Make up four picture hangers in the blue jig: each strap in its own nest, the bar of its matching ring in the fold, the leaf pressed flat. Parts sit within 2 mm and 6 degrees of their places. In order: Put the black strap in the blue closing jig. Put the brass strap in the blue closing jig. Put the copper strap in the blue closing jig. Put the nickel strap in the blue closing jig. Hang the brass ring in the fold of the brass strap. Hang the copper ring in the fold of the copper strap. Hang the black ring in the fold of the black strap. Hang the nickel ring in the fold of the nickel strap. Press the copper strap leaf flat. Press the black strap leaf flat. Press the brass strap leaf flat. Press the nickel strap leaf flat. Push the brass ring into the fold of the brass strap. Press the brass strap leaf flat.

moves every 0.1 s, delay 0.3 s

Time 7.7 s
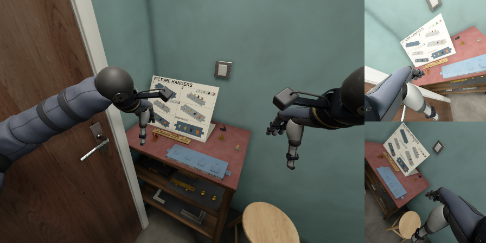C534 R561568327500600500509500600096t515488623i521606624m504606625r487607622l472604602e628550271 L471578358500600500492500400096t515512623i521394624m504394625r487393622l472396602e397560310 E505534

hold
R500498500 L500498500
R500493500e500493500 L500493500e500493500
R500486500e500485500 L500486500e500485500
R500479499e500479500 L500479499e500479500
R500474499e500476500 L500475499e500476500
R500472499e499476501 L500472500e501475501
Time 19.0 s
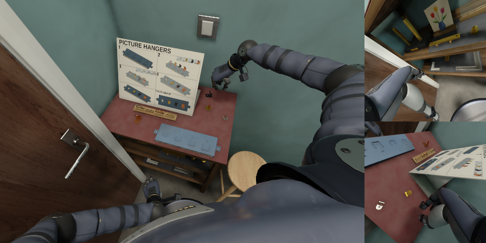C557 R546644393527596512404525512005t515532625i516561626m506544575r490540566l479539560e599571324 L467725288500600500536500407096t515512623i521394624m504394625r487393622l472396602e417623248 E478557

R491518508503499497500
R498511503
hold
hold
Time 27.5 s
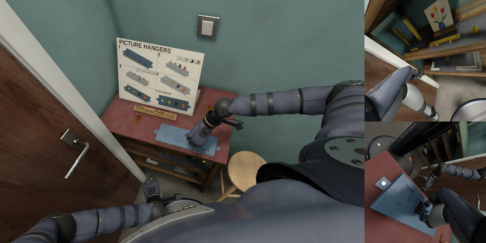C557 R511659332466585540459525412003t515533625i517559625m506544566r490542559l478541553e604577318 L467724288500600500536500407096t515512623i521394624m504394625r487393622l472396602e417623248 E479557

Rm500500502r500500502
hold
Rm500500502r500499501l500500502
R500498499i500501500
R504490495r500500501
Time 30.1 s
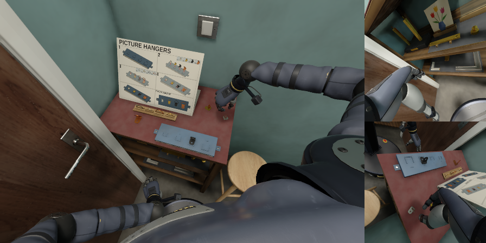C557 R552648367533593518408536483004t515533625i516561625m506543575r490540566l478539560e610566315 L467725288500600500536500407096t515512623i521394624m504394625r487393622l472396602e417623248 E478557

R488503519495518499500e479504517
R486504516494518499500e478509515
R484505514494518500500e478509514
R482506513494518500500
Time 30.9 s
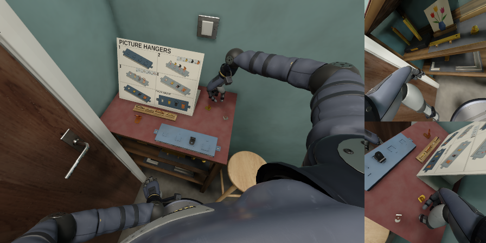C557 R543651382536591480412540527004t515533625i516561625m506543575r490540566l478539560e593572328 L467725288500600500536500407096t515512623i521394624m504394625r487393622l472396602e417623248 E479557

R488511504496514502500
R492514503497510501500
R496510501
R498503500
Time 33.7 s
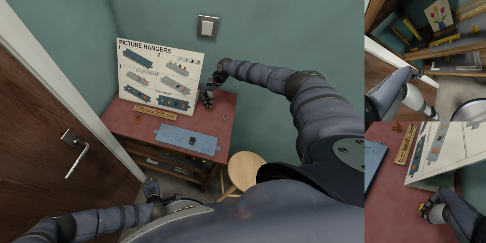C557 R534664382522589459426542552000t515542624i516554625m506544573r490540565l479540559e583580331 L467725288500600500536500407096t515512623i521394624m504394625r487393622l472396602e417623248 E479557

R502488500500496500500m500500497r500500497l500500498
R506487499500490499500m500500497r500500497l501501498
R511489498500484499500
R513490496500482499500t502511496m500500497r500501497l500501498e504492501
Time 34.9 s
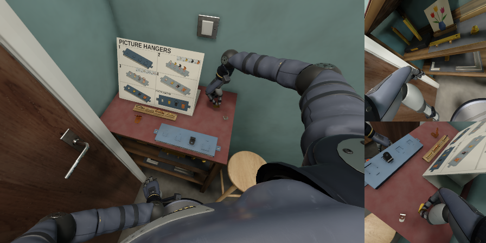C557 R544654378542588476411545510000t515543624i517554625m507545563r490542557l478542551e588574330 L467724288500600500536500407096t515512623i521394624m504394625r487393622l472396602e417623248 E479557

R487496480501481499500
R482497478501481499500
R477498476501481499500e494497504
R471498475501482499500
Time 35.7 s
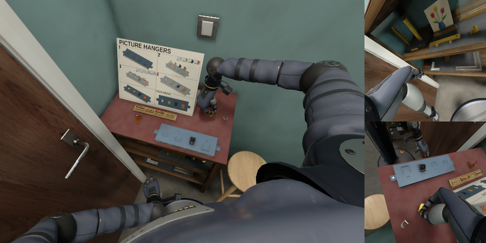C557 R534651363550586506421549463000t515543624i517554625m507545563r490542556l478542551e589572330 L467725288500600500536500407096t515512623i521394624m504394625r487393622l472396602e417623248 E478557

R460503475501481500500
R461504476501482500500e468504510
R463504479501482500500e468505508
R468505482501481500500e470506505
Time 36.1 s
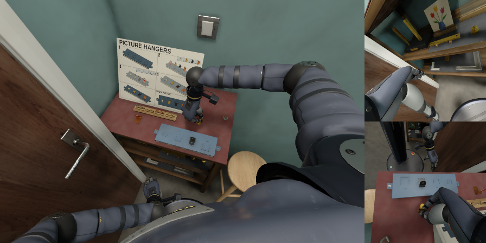C557 R518652353547585522435551443000t515543624i517554625m507545563r490542556l478542551e579575334 L467725288500600500536500407096t515512623i521394624m504394625r487393622l472396602e418623248 E478557

R473508485501482500500
R483511490501488500500
R492512495501493501500
R498509498
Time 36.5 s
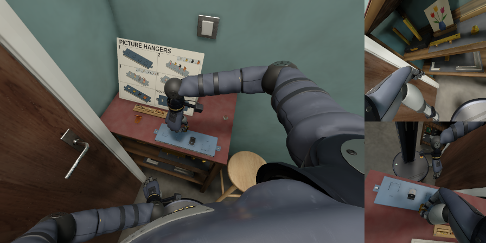C557 R502653344539585536454552428000t515543624i517554625m507545563r490542556l478542551e566578337 L467725288500600500537500407096t515512623i521394624m504394625r487393622l472396602e418623248 E479557

hold
R500500500500500500500
hold
hold
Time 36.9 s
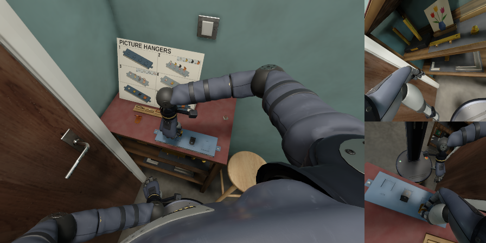C557 R496658341534584542463553423000t515543624i517554625m507545563r490542556l478542551e560581337 L467725288500600500536500407096t515512623i521394624m504394625r487393622l472396602e418623248 E479557

hold
R500500503499501500500
R500501505497503500500
R500503503
R500504500
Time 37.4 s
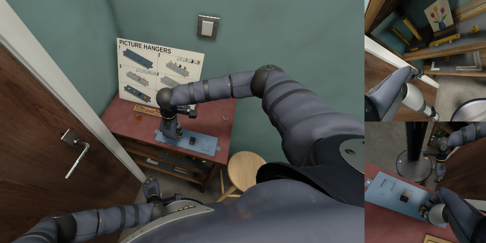C557 R496658341534584542463553423000t515543624i517554625m507545563r490542556l478542551e560581337 L467725288500600500536500407096t515512623i521394624m504394625r487393622l472396602e418623248 E479557

R499503497
R499501496
R499500495
R499500495499500501500
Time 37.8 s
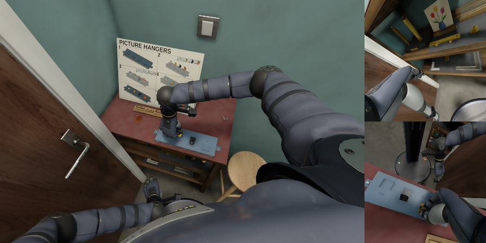C557 R496659342535585539461551423000t515543624i517554625m507545563r490542556l478542551e560581337 L467725288500600500536500407096t515512623i521394624m504394625r487393622l472396602e418623247 E479557

R498501494498500501500
R498501494498500501500
R499500495496500501500
R499500497494500502500
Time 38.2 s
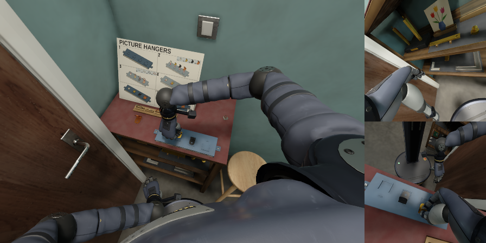C557 R496659340534586538461550423000t515543624i517554625m507545563r490542556l478542551e560582337 L467725288500600500536500407096t515512623i521394624m504394625r487393622l472396602e418623248 E478557

R500501501491500503500
R501502503489500503500
hold
R500500501498500501500t502508497i501492497
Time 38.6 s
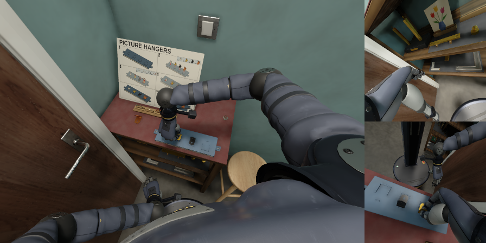C557 R495660338533588533460545420000t515543624i517554625m507545563r490542556l478542551e560583336 L467725288500600500536500407096t515512623i521394624m504394625r487393622l472396602e418623248 E479557

R500500500t500503499i500497499
Rt500499500i500501500
Rt500498500i500502500
Rt500497500i500503500
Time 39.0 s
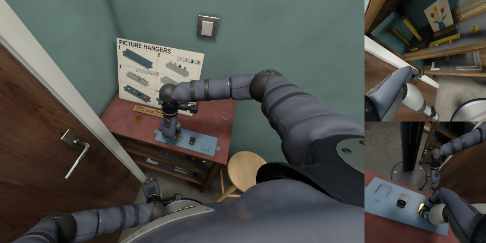C557 R495660339530592524459535416000t515543624i517554625m507545563r490542556l478542551e561584336 L467725288500600500536500407096t515512623i521394624m504394625r487393622l472396602e417623248 E478557

Rt500496500i500504500
Rt500493500i499505500m500500502r500500503l500498504
Rm500499507r500499503l500499503
Rm500499505r500498507l501498506
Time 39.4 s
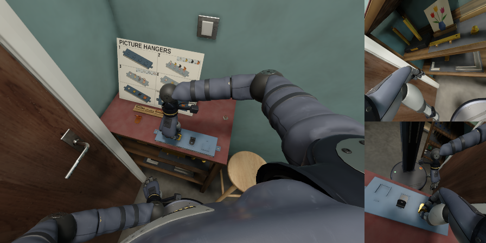C557 R495660339530592524459535416000t515540624i516556625m507545563r490542556l478542551e561584336 L467725288500600500536500407096t515512623i521394624m504394625r487393622l472396602e418623248 E479557

Rm500498505r500500504l501500503
Rm500499504r500500503l500500503
Rr500500502l500500502
Rr500500502
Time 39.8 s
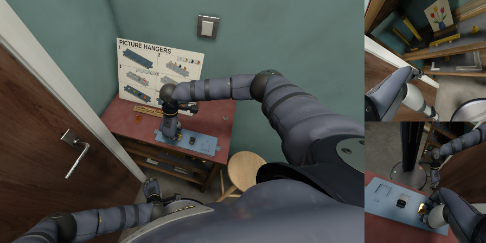C557 R495660339530592524459535416004t515533624i516561625m507544569r490541560l478540554e561584336 L467725288500600500536500407096t515512623i521394624m504394625r487393622l472396602e418623248 E479557

Rm500501502r500500502
Rr500500502l501500501
R500499500t500499500
R497490497r500499501
R492481496l500499501
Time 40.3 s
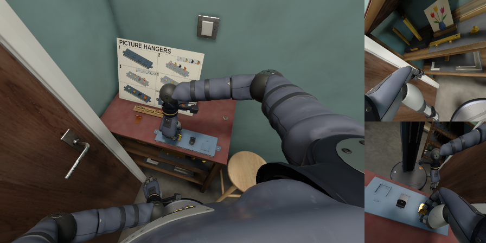C557 R495660339530592524459535416004t515533624i516561625m507543573r490541565l478540558e561584336 L467725288500600500536500407096t515512623i521394624m504394625r487393622l472396602e418623248 E479557

R481477501502496502500
R470478507504492505500
R461483514505491506500
R455488519505491506500e464492504
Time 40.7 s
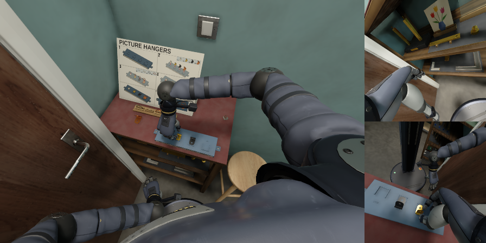C557 R493655338529592525459535416005t515532624i516561625m507543574r490540566l479539559e560582337 L467725288500600500536500407096t515512623i521394624m504394625r487393622l472396602e417623248 E479557

R452493521505491506500e459493502
R452496521504492506500
R452500521504492506500
R453503521504492507500
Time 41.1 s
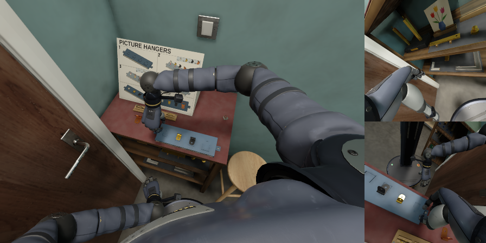C557 R475648345517592535468538413005t515532624i516561625m507543574r490540566l478539560e549579339 L467725288500600500536500407096t515512623i521394624m504394625r487393622l472396602e418623248 E479557

R456508521504491508500
R462512520504490508500
R475516516504492506500
R488517512503496504500
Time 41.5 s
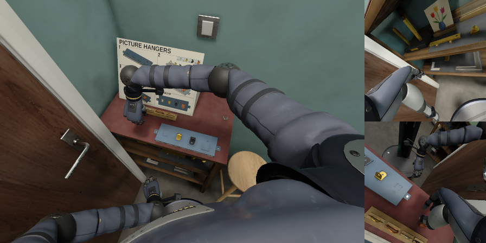C557 R454649355504591541475540412005t515532624i516561625m507543574r490540566l478539560e530578336 L467725288500600500536500407096t515512623i521394624m504394625r487393622l472396602e417623248 E479557

R496511507
R500504502
hold
hold
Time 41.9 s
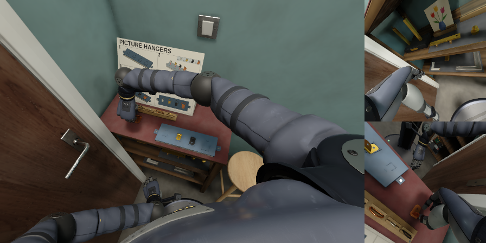C557 R444655361494590544480542412005t515532624i516561625m507543574r490540566l478539560e517581331 L467725288500600500536500407096t515512623i521394624m504394625r487393622l472396602e418623248 E479557

R500500500500499500500
hold
hold
hold
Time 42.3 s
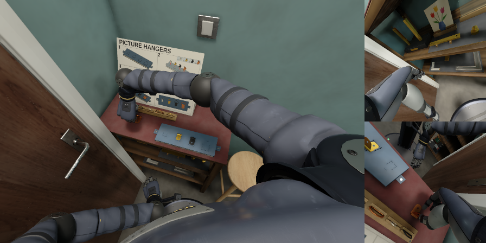C557 R444655361493589545480542412005t515532624i516561625m507543574r490540566l478539560e517581330 L467725288500600500536500407096t515512623i521394624m504394625r487393622l472396602e417623248 E478557

R499505504500500501500
R499510507
R499512507
R498511505500499500500
R499509504
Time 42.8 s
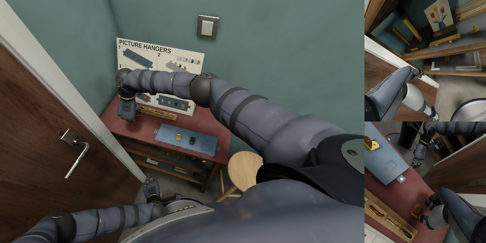C557 R444656362492589544480542412005t515532624i516561625m507543574r490540566l478539560e516582330 L467725288500600500536500407096t515512623i521394624m504394625r487393622l472396602e417623248 E479557

R500506502
R500503502
hold
hold
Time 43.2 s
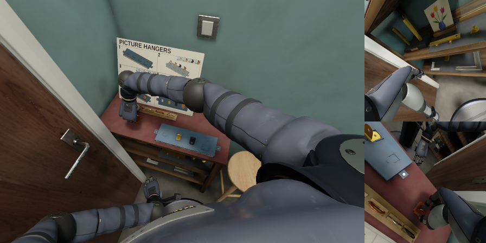C557 R443661364492589544481542411005t515532624i516561625m507543574r490540566l478539560e511583326 L467725288500600500536500407096t515512623i521394624m504394625r487393622l472396602e417623248 E479557

Rt500503500i500496500
Rt500504500i500495500
Rt500504500i501495500
Rt500504500i501494500
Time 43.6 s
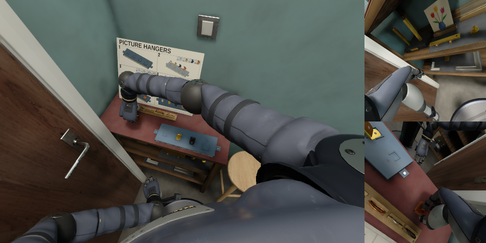C557 R443662365492589544481542411005t515532624i516561625m507543574r490540566l478539560e510583326 L467725288500600500536500407096t515512623i521394624m504394625r487393622l472396602e417623248 E478557

Rt500504500i501495500
Rt500504500i500495499
Rt500504500
Rt500502499i500496499
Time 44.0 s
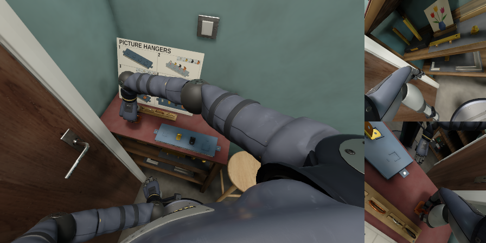C557 R443662365492589544481542411000t515537624i516555626m507543574r490540566l478539560e510583326 L467725288500600500536500407096t515512623i521394624m504394625r487393622l472396602e417623248 E479557

Rt500506497i501492497m500500498r500500498l501501498
Rt501510496i502488496m500500497r500500497
Rt501511496m500500497r500500497l501500497
R500499499m500500497r500500497l501500497
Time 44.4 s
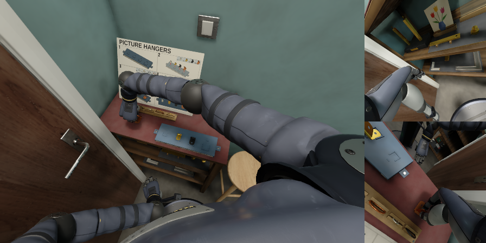C557 R443662365492589544481542411000t515539625i516552626m507543574r490540566l478539560e510583326 L467725288500600500536500407096t515512623i521394624m504394625r487393622l472396602e417623248 E479557

R500493499t501511496m500500497r500500497
R502486500m500500497r500500497l500500498
R506476499500501501500m500500497r500500497l500500498
R513469496501502501500e533487523
